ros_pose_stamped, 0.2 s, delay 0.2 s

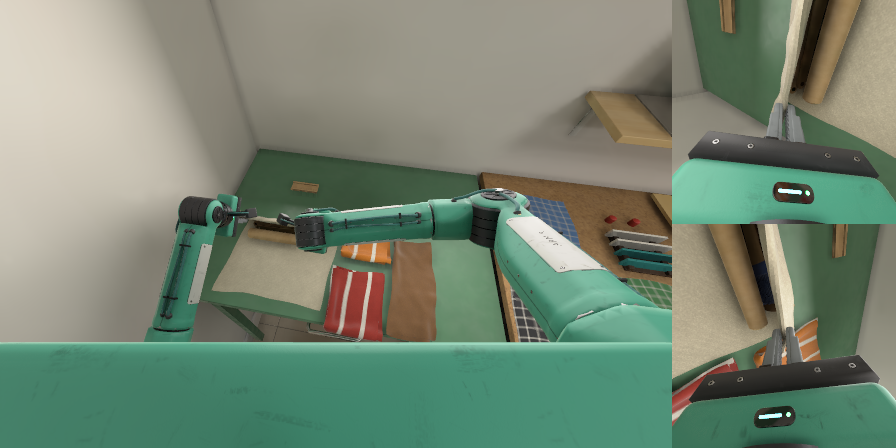R 549 32 860, 55 -11 -83, 81 -15 56, 8. L 599 289 859, 54 -10 -83, -82 15 -55, 6. Base. Head 0 55. Camera 127 1 1505, 57 0 -82, 0 -100 0
right_pose: {position: {x: 0.5494, y: 0.0318, z: 0.8597}, orientation: {x: 0.736, y: 0.610, z: 0.185, w: 0.228}}
right_gripper: {position: 0.0075}
left_pose: {position: {x: 0.5994, y: 0.2890, z: 0.8591}, orientation: {x: -0.613, y: 0.735, z: -0.222, w: 0.183}}
left_gripper: {position: 0.0058}
base: {forward: 0.0000, left: 0.0000, turn_left: 0.000}
head: {pan: 0.000, tilt: 0.961}

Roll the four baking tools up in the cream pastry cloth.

right_pose: {position: {x: 0.5270, y: 0.0359, z: 0.8538}, orientation: {x: 0.723, y: 0.599, z: 0.218, w: 0.268}}
right_gripper: {position: 0.0059}
left_pose: {position: {x: 0.5766, y: 0.2919, z: 0.8532}, orientation: {x: -0.602, y: 0.722, z: -0.263, w: 0.219}}
left_gripper: {position: 0.0044}
base: {forward: 0.0001, left: 0.0001, turn_left: 0.000}
